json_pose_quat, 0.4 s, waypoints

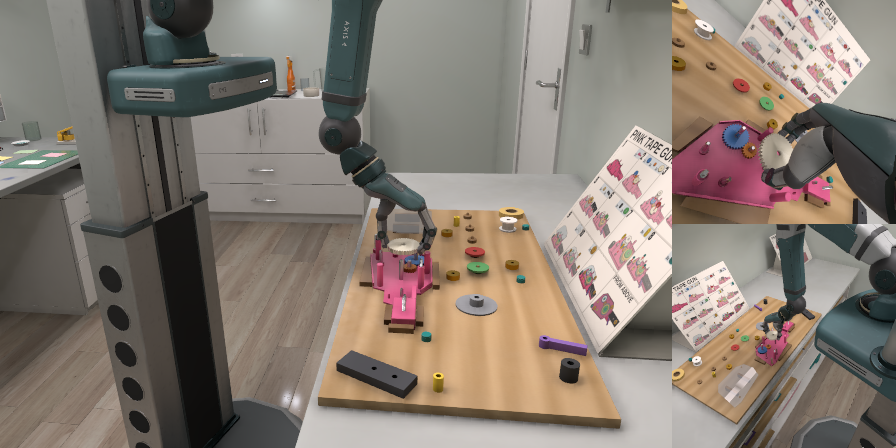R 465 60 88, 0 0 -100, 99 11 0, 52, tips 15 13 124, 24 80 125, 6 80 125. Base. Camera 771 -843 493, -41 84 -36, 90 43 -3
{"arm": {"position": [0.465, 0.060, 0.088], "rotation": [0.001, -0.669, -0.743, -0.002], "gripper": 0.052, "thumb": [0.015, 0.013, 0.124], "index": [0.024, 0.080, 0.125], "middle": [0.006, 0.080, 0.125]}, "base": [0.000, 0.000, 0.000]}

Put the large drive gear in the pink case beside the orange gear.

{"arm": {"position": [0.465, 0.047, 0.077], "rotation": [-0.002, -0.680, -0.734, 0.000], "gripper": 0.037, "thumb": [0.016, 0.026, 0.123], "index": [0.023, 0.073, 0.125], "middle": [0.007, 0.073, 0.124]}}
